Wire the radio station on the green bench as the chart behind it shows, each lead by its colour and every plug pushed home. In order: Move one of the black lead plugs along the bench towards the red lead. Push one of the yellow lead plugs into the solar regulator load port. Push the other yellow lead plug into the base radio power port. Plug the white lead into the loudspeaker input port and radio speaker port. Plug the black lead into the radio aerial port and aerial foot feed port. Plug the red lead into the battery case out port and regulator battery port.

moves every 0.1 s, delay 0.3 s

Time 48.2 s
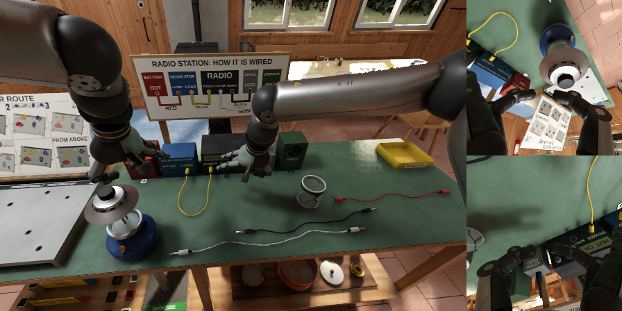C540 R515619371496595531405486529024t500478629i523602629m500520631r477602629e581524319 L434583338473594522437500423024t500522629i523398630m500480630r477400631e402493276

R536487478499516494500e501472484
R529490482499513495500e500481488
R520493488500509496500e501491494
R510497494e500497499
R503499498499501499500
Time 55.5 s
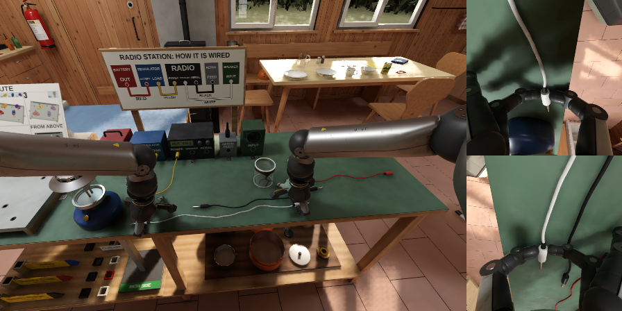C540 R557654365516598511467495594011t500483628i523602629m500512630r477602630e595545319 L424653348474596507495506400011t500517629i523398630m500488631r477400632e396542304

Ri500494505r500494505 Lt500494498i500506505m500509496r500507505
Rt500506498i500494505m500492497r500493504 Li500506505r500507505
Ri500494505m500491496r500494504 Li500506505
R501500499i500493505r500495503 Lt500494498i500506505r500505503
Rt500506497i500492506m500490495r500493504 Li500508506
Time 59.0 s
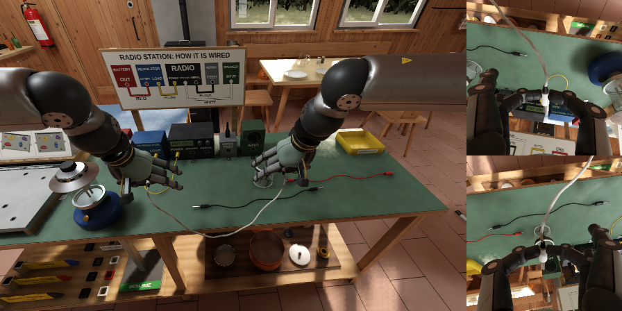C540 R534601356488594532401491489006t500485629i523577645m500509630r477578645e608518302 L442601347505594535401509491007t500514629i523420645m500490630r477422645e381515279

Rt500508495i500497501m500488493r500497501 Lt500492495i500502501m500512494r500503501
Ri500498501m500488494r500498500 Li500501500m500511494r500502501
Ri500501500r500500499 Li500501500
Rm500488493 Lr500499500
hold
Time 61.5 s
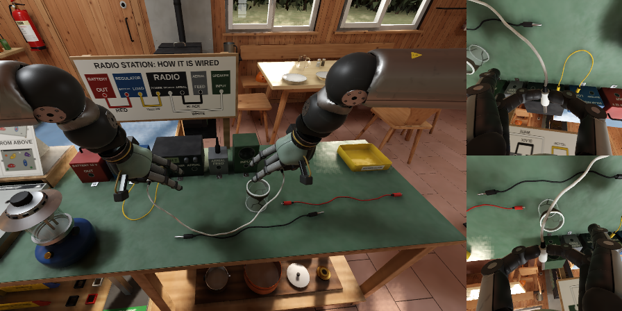C540 R533599355485594532402491482007t500485629i523577646m500510631r477576645e608517300 L443599346508594534400509499007t500514629i523422645m500489631r477423646e380515278

hold
hold
hold
R499499499 L499499499
R494500502499500500500 L496503504
R487502507498500500500 L491508509
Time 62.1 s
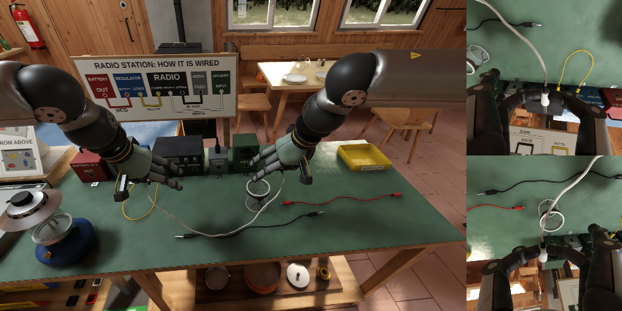C540 R533599356485594532402491482007t500485629i523577646m500510631r477576645e608517301 L443599346508594534400509499007t500514629i523422645m500489631r477423646e380515278

R479504512497500500500 L485514515
R471505517496500500500 L480518521
R464509522495500500500 L477521525
R462514525495500501500 L475522526501501500500
R465523527494500501500e454512525 L476522526t500491494m500513493r500499499e500512508
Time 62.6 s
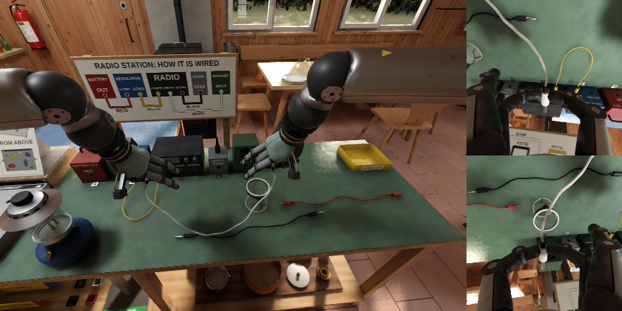C540 R525600360485595528402490482007t500485629i523577646m500510631r477576645e602517305 L438604352508594534400509499007t500514629i523422645m500489631r477423646e379518279

R472530529493500501500m500486491r500501500e456517523 L479519523t500489493m500516491
R481537529494500501500t500510494m500483489 L485514517t500488492m500518489
R490540526495500501500t500512493m500481487 L490509511i500501500m500517490
R497538521496499501500t500513492m500479486 L496503505t500492495i500502501m500512494r500501501
R503533517497500500500t500515490m500477483 Li500501500
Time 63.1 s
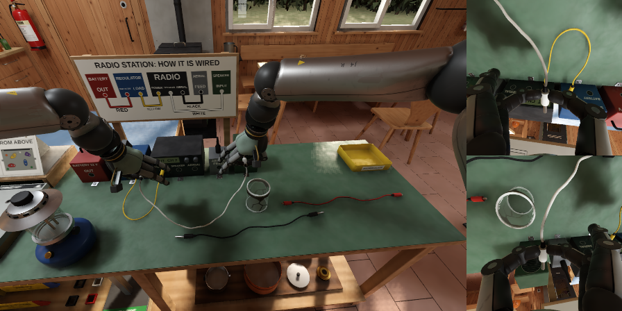C540 R507613375484597516402487484007t500485629i523577646m500510631r477577645e579521318 L425615366508594534400509500007t500514629i523422645m500490631r477423645e379525283

R508530513t500516489m500475481 L501498498r500501500
R512529510500500500500t500515490m500477484 Li500499500
R515528508t500513491m500480486
R516526507t500510494i500498501m500485491r500497501e500515503
R514521505t500508495m500488493r500498501
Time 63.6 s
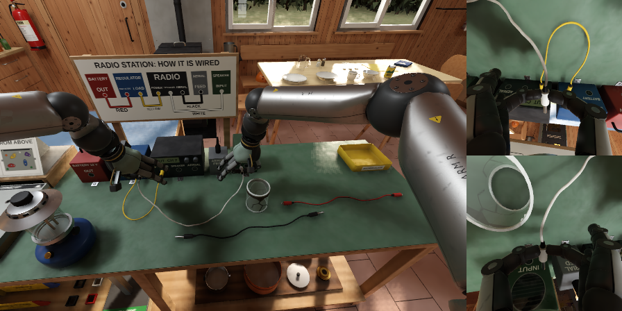C540 R507633385484598509402486484006t500485629i523577646m500509630r477577645e568535325 L423617368508593535400509500007t500514629i523424645m500490631r477424646e379527283

R509513503i500499500r500499501
R506506501i500501499r500501500
hold
hold
hold
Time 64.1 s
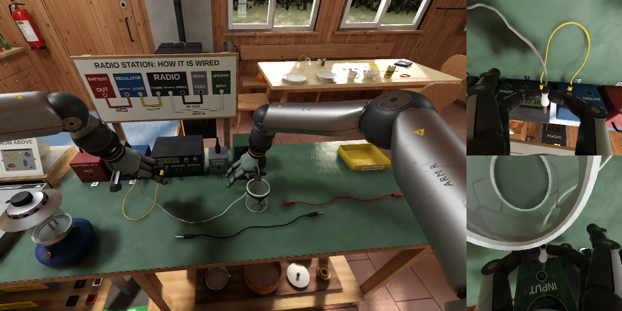C540 R513644388484598509402486484007t500485629i523576646m500510631r477576646e568543326 L423617368508593535400509500007t500514629i523422645m500490631r477424645e379527283

hold
hold
L501499499
L502499499
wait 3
R501499502503500501500
R501499505505500501500
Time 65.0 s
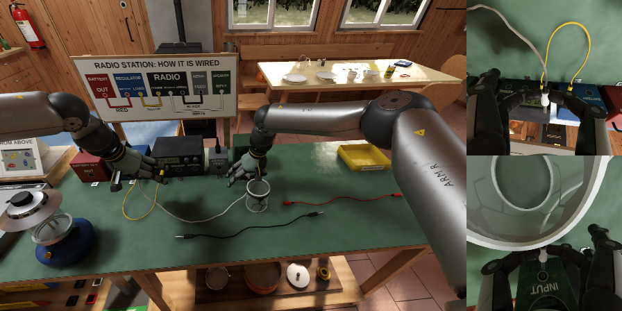C540 R514644389484598510402486484007t500485629i523577645m500510631r477577646e569543326 L424617368508593535400509500007t500514629i523422645m500490631r477424645e379527284

R501499506506500501500
R500498506506500501500
R501499505
R500499504
R500499504
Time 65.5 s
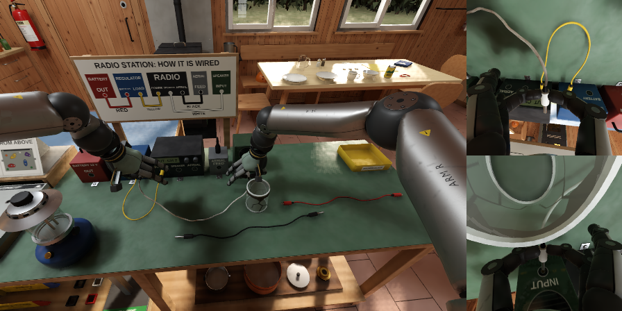C540 R514644391483597517402486483007t500485629i523577645m500510631r477577646e571543326 L424617368508593535400509500007t500514629i523422645m500490631r477424645e379527284

R501499504
R501500504
R500499505
R500498508t500509495m500485491r500501499
R500498511t500511494i500501500m500483489
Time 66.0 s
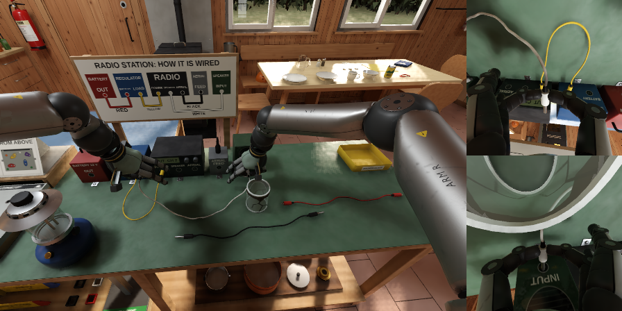C540 R514644394483597518403486483007t500485629i523577645m500510631r477577646e570544326 L424617368508593535400509500007t500514629i523422645m500490631r477424645e379527284

R499498512t500513492m500481487
R499497511501499501500t500514491m500479485
R499496510501497501500t500516490m500477483
R498495510501495500500t500516489m500476482
R497495511502494500500
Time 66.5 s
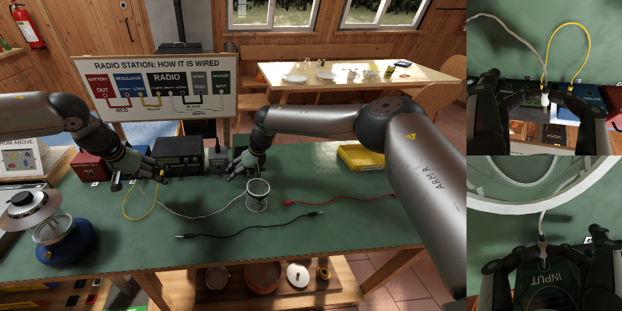C540 R513645397483597517403486483007t500485629i523578645m500510631r477577645e567545327 L424617368508593535400509500007t500514629i523422645m500490631r477424645e379527284

R497495511501495500500
R498495515501497500500m500475481
R498495516
R498495513
Rt500514492m500478484
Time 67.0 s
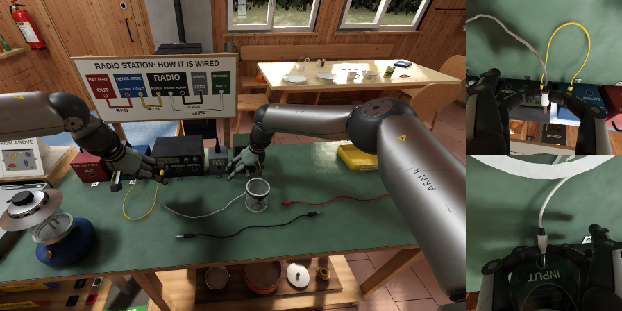C540 R513645400482597516404486475006t500486628i523578645m500510631r477578645e564546328 L423617369508593535400509500007t500514629i523422645m500490631r477424645e379527285

R501498502
hold
hold
R501498495
R501497486
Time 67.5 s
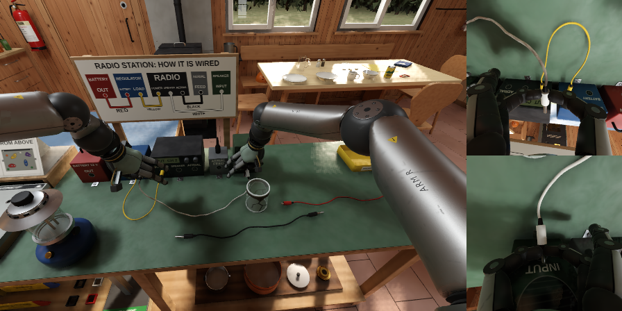C540 R512644403481597517405486474000t500489627i523578645m500506629r477578645e561547328 L424617368508593535400509500007t500514629i523422645m500490631r477424645e379527284

R498498479
R492498475500502499500t500510494i500498500m500482487r500499501
R482498475499504497500t500507496i500497501m500487491r500496502e491495500
R473499477499506496500t500505498m500490494r500497501e476495501
R468501478499506495500i500500501r500499500
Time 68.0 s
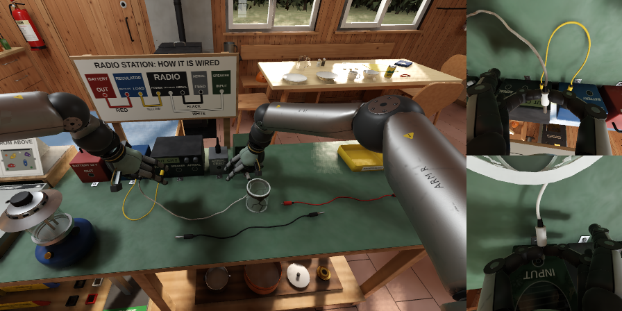C540 R511644397482597517404486475000t500489627i523578645m500505629r477578645e566545327 L424617368508593535400509500007t500514629i523422645m500490631r477424645e379527283

R470502481500506495500t500506497i500501500m500489492r500501500
R478506487500504497500m500490493
R487510495499502498500t500505497r500502500
R493513501i500501499
R497515504
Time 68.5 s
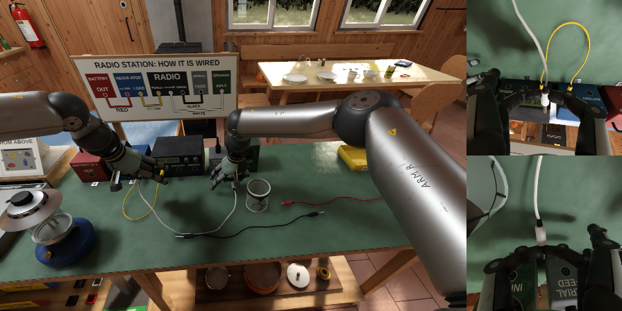C540 R497644386491598518401494485000t500489628i523577646m500505630r477576646e557543327 L424617368508593535400509500007t500514629i523422645m500490631r477424645e379527284

R499514505
R499512504
R500508502501500500500t500506496m500489492
Rt500508495m500486490
Rt500509494m500484488
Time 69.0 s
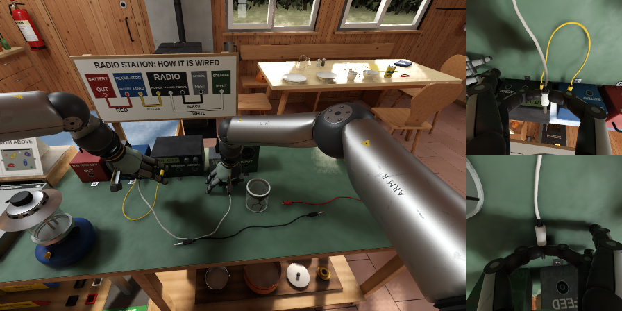C540 R493652388492598517401495486000t500489628i523580644m500505630r477578646e549549327 L424617368508593535400509500007t500514629i523422645m500490631r477424645e379527284

Rt500511493m500482486
Rt500512492m500480484
Rt500507496i500498501m500487492
Rt500501500i500499500m500499500
Rt500499500i500500501m500501500
Rt500499500i500499500
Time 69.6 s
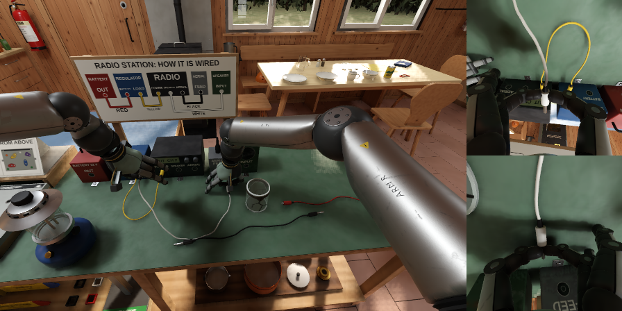C540 R493652388490598517401493485000t500489628i523582643m500505630r477578646e549550328 L424617368508593535400509500007t500514629i523422645m500490631r477424645e379527284

Rt500499499m500501499
Rt500498500i500497501m500501500
Rt500495500i500497502m500504500
Rt500492501i500505498m500510501r500512493
Rt500490501i500512493m500512500r500517490
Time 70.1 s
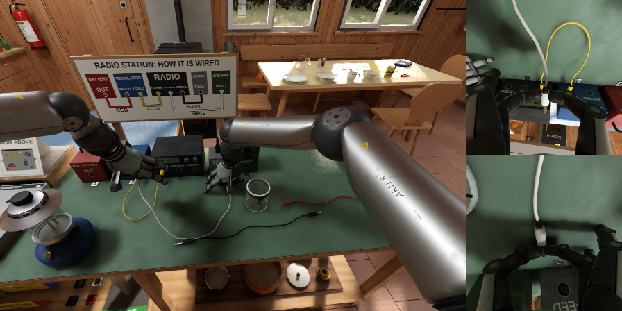C540 R493653388491598517401493486001t500488628i523585641m500506630r477578646e549550328 L424617368508593535400509500007t500514629i523422645m500490631r477424645e379527284

Rt500493501r500519489
Rt500497500i500509494m500506500r500515490
Ri500512490r500510493
Ri500509493r500506495
Ri500504497
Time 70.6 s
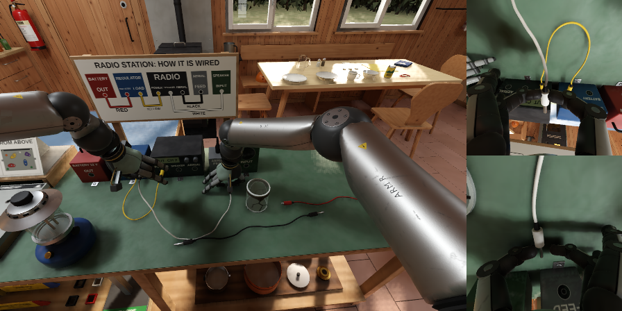C540 R493654388492598517401494486021t500479629i523594636m500517630r477592637e548550327 L424617368508593535400509500007t500514629i523422645m500490631r477424645e379527284

Ri500499501r500502498
R501500499
R501501499
R501502498r500502498
hold
R501501499
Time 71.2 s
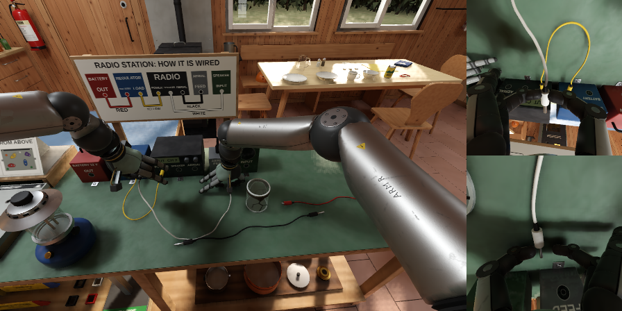C540 R493654388493598518401495486024t500478628i523603629m500520630r477601631e548550327 L424617368508593535400509500007t500514629i523422645m500490631r477424645e379526284

R501501499t500500501
hold
hold
hold
R501493498t500499502
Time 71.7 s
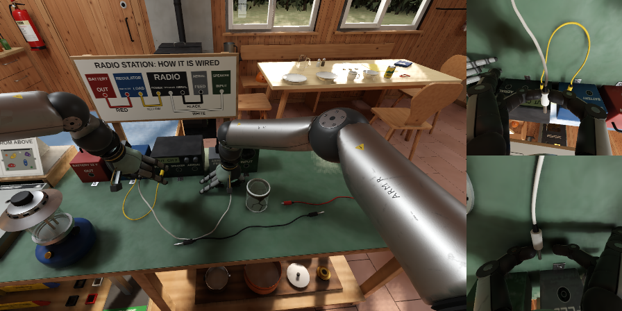C540 R493654388493598518401495486024t500479628i523603629m500520630r477601631e547551327 L424617368508593535400509500007t500514629i523422645m500490631r477424645e379527284

R502485497
R505483490500495500500t500500501
R507487481500489500500t500500499
R507492479500488501500
R507496482500490501500e515490499
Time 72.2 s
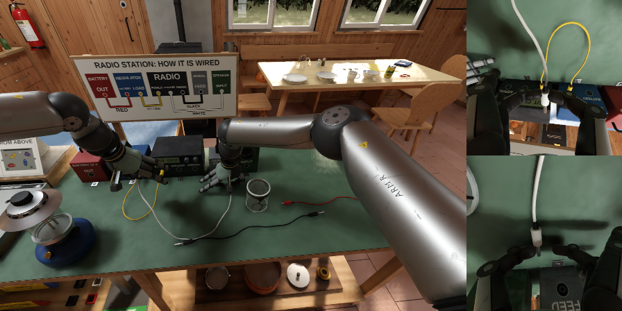C540 R493651388493598518401495486024t500478630i523603629m500520630r477601631e549549327 L424617368508593535400509500007t500514629i523422645m500490631r477424645e379527283

R504498489500494500500
hold
hold
hold
hold
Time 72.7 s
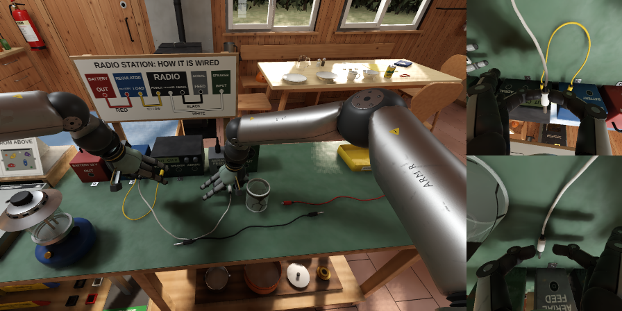C540 R496648379489598517405495469024t500478629i523603629m500520630r477601631e558542327 L424617368508593535400509500007t500514629i523422645m500490631r477424645e379526284

R502506501500501500500
R502512503500502500500
R502514502500502500500
R501513501
R501507499
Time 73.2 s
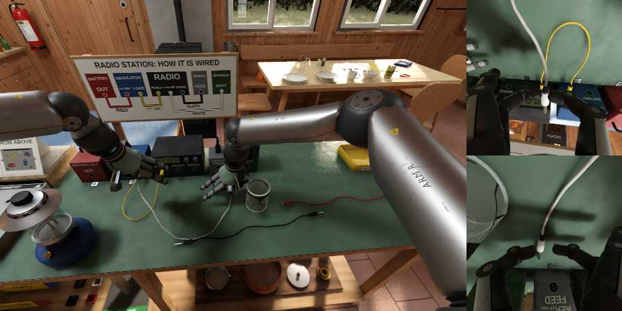C540 R496649380490598517405495469024t500478629i523603629m500520630r477601631e557543327 L424617368508593535400509500007t500514629i523422645m500490631r477424645e379526284

hold
hold
hold
R501501499
R501502499
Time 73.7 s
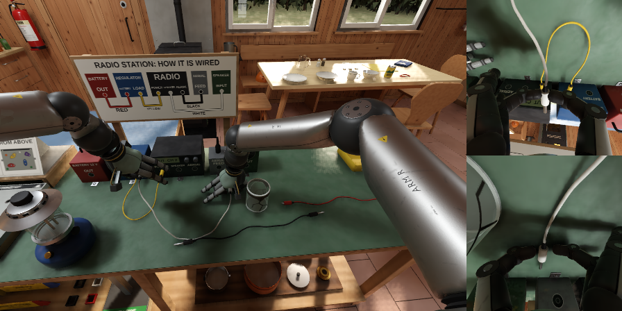C540 R496654380490598517405495471024t500478628i523603629m500520630r477601631e556547328 L424617368508593535400509500007t500514629i523422645m500490631r477424645e379526284

R501502499t500500501
R501502499
hold
Rt500499502
Rt500500502m500499501r500502498
R500502501t500504501m500495500
R500502502
Rm500495500
R500502500t500502501m500495500
Rt500502501m500495500
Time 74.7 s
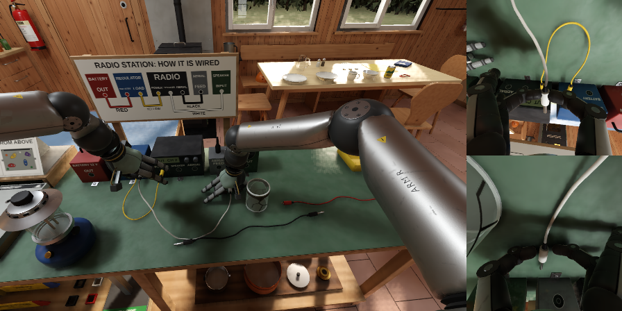C540 R496654381490598517404496471021t500480628i523603629m500519631r477600631e555547328 L424617368508593535400509500007t500514629i523422645m500490631r477424645e379527284

Rt500502501m500495500
Rt500499501m500499500
Rt500501500i500498501m500496498r500501499
Rt500503498i500495504m500493495r500497502
Rt500504498i500494505m500492495r500494505
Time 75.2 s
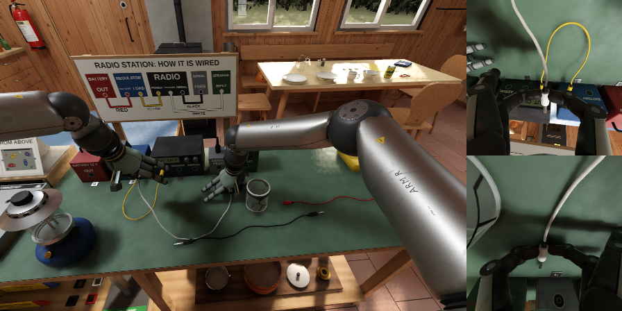C540 R496654382490598517404495471011t500483628i523603629m500512631r477600632e555547328 L424617368508593535400509500007t500514629i523422645m500490631r477424645e379527284

Rt500506498i500494505m500491495r500493505
Ri500494505m500492497r500495503
Ri500494505r500496502
Ri500494505m500492497r500494504
Rt500506498i500494505m500491496r500493504
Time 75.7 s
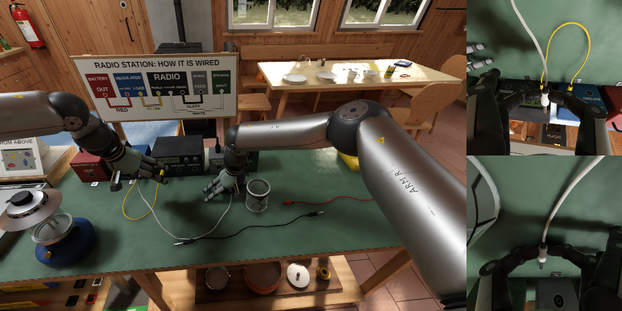C540 R496654382490598517404495471009t500484627i523600632m500510629r477593637e555547328 L424617368508593535400509500007t500514629i523422645m500490631r477424645e379526284

hold
Ri500492506
Ri500491506r500495503
R502500499t500509496i500492506m500486492r500496502
R502494501t500514492i500493505m500478485
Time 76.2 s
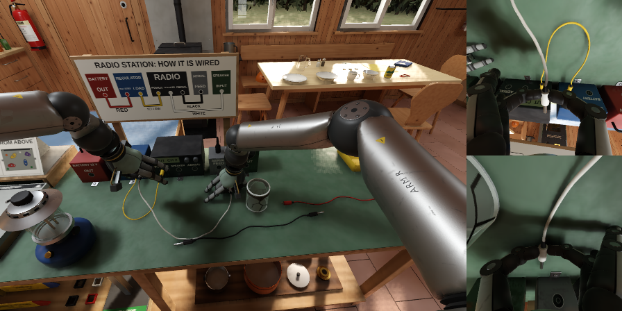C540 R496654382489598517405494471009t500484628i523598633m500511630r477586641e556547328 L424617368508593535400509500007t500514629i523422645m500490631r477424645e379527284

R501487503t500515491m500476483
R499479505t500515491i500494504m500477484r500496502
R501475506500500500500t500512493i500494504m500482489r500495502
R509477507499502501500t500508496i500493504m500487494r500495502
R518485508497503502500i500495503m500489495
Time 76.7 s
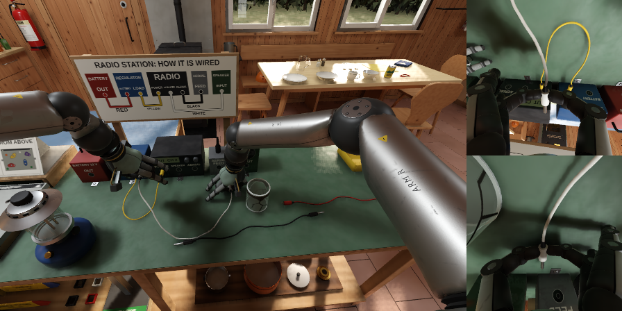C540 R496652382489598516405495471007t500485628i523591638m500510630r477582643e556546327 L424617368508593535400509500007t500514629i523422645m500490631r477424645e379526284

R525494509496504503500
R529501508496505503500t500508496i500498501m500488493
R530503507497505503500e516504500
R526503505497504503500e512504500
R520501504497503502500e507504500
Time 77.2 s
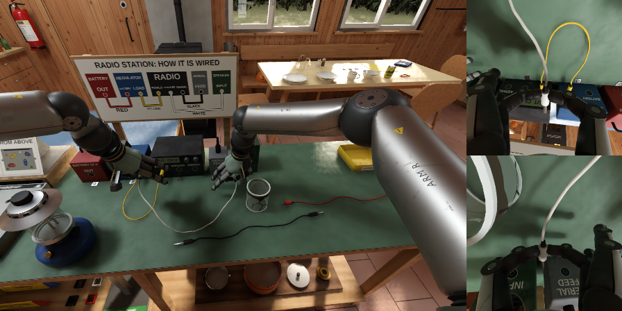C540 R502643387487598513404491475008t500485628i523584643m500510631r477577645e560542327 L424617368508593535400509500007t500514629i523422645m500490631r477424645e379526284

R513501502498502501500
R507500501
hold
hold
hold
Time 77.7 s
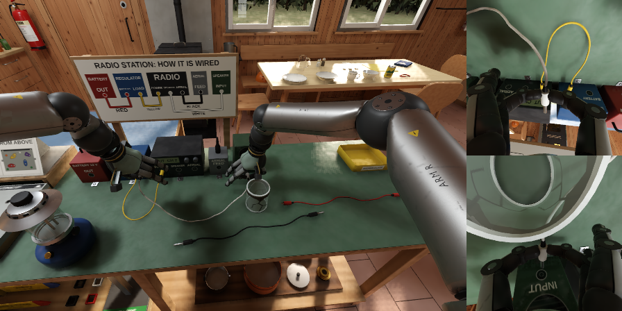C540 R514644390484598509403486482008t500485628i523583643m500510631r477577645e567544327 L424617368508593535400509500007t500514629i523422645m500490631r477424645e379527284

hold
R499498504502499501500
R498497509503497502500
R499498508
R500499505
R500499503
R500499503
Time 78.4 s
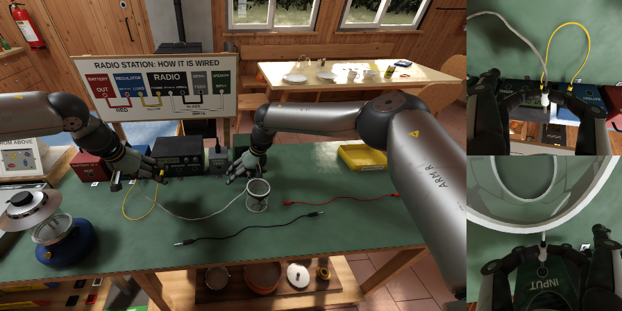C540 R514644392483598511403485480008t500485628i523583643m500510631r477577645e567544327 L424617368508593535400509500007t500514629i523422645m500490631r477424645e379527284

R500499504
R500499506
R500499506
R500499506
R500499506t500509495i500499500m500487492r500501500
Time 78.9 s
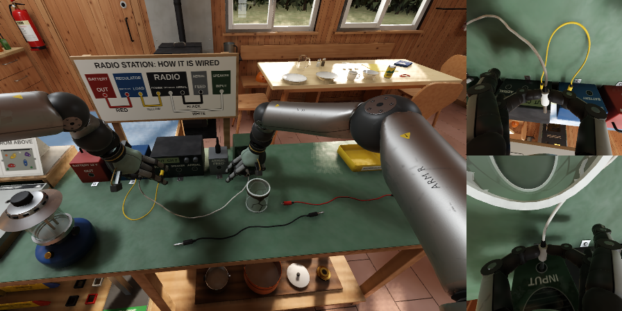C540 R513644396482598511403485480008t500485629i523583643m500510631r477577645e564545327 L424617368508593535400509500007t500514629i523422645m500490631r477424645e379527284

R500498507t500510494m500484490
R500498508501497500500t500512492i500499500m500482488
R499499508501495500500t500514491i500497501m500480486
R499498508501495500500t500515490m500478484
R499497509501495500500t500516490i500497501m500476483
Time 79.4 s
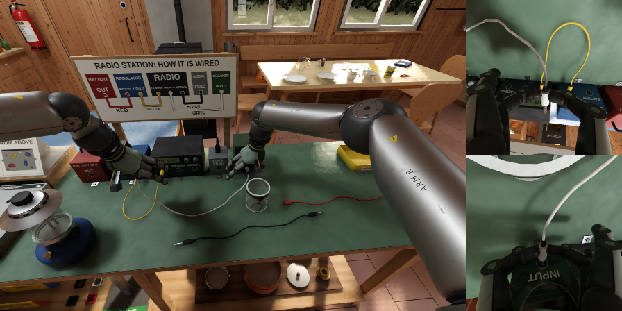C540 R513644399482598511403485480008t500485628i523581644m500510631r477578645e560547328 L424617368508593535400509500007t500514629i523422645m500490631r477424645e379527284

R499497512501496500500
R498497513t500516489e477515499
R498496511t500516490m500476482e480514500
Re479507500
hold
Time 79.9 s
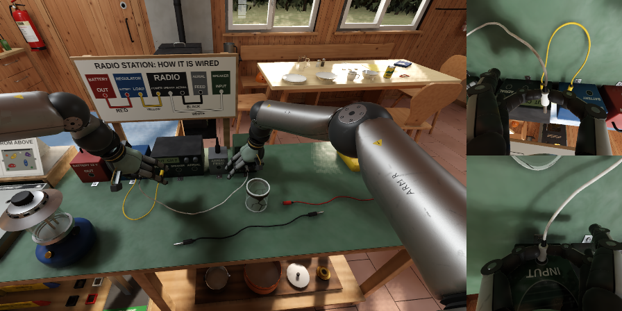C540 R512645402482598509405485472007t500485628i523578645m500510630r477578645e555549328 L423617369508593535400509500007t500514629i523422645m500490631r477424645e379527284

hold
hold
hold
R500497501
R500498497
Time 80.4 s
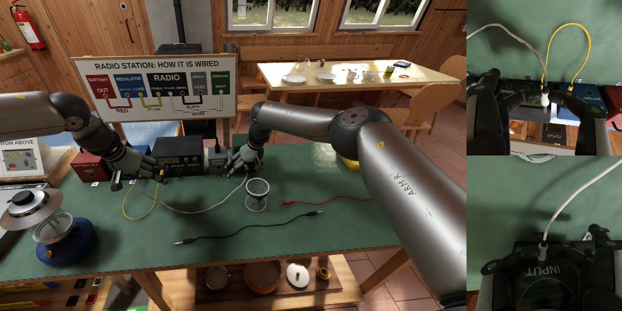C539 R512645404481597513405485472007t500485628i523578645m500510630r477578645e557550329 L423617369508593535400509500007t500514629i523422645m500490631r477424645e379527286

R500498496
R499498497
hold
hold
Rt500513492m500481487 L504502500499500501500
